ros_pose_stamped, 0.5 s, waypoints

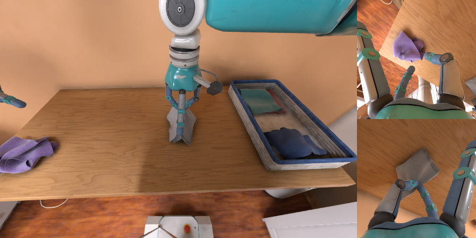R 421 -11 112, 1 0 -100, 9 100 0, 1, tips 0 -5 122, 98 0 106, 0 10 123, -98 0 106. L 367 434 159, 0 0 -100, 100 -8 0, 30, tips 0 30 123, 98 0 107, 0 -14 123, -99 0 106. Base. Head 0 48. Camera 155 0 354, 67 0 -74, 0 -100 0
right_pose: {position: {x: 0.4206, y: -0.0113, z: 0.1116}, orientation: {x: 0.043, y: 0.999, z: -0.001, w: 0.004}}
right_gripper: {position: 0.0009}
right_thumb: {thumb_x: 0.0000, thumb_y: -0.0045, thumb_z: 0.1216}
right_index: {index_x: 0.0984, index_y: 0.0000, index_z: 0.1065}
right_middle: {middle_x: 0.0000, middle_y: 0.0098, middle_z: 0.1227}
right_ring: {ring_x: -0.0982, ring_y: 0.0000, ring_z: 0.1062}
left_pose: {position: {x: 0.3669, y: 0.4342, z: 0.1594}, orientation: {x: -0.736, y: -0.677, z: 0.001, w: 0.002}}
left_gripper: {position: 0.0299}
left_thumb: {thumb_x: 0.0000, thumb_y: 0.0297, thumb_z: 0.1232}
left_index: {index_x: 0.0983, index_y: 0.0000, index_z: 0.1066}
left_middle: {middle_x: 0.0000, middle_y: -0.0136, middle_z: 0.1233}
left_ring: {ring_x: -0.0989, ring_y: 0.0000, ring_z: 0.1059}
base: {forward: 0.0000, left: 0.0000, turn_left: 0.000}
head: {pan: 0.001, tilt: 0.838}

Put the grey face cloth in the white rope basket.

right_pose: {position: {x: 0.4240, y: -0.0277, z: 0.1382}, orientation: {x: 0.025, y: 1.000, z: 0.007, w: 0.001}}
right_gripper: {position: 0.0000}
right_thumb: {thumb_x: 0.0000, thumb_y: 0.0020, thumb_z: 0.1177}
right_index: {index_x: 0.1000, index_y: 0.0000, index_z: 0.1047}
right_middle: {middle_x: 0.0000, middle_y: -0.0021, middle_z: 0.1164}
right_ring: {ring_x: -0.0983, ring_y: 0.0000, ring_z: 0.1058}
left_pose: {position: {x: 0.3669, y: 0.4341, z: 0.1595}, orientation: {x: -0.736, y: -0.677, z: 0.001, w: 0.002}}
left_thumb: {thumb_x: 0.0000, thumb_y: 0.0298, thumb_z: 0.1232}
left_index: {index_x: 0.0987, index_y: 0.0000, index_z: 0.1065}
left_middle: {middle_x: 0.0000, middle_y: -0.0138, middle_z: 0.1230}
left_ring: {ring_x: -0.0993, ring_y: 0.0000, ring_z: 0.1056}
base: {forward: -0.0001, left: 0.0000, turn_left: 0.000}
head: {pan: 0.002, tilt: 0.838}
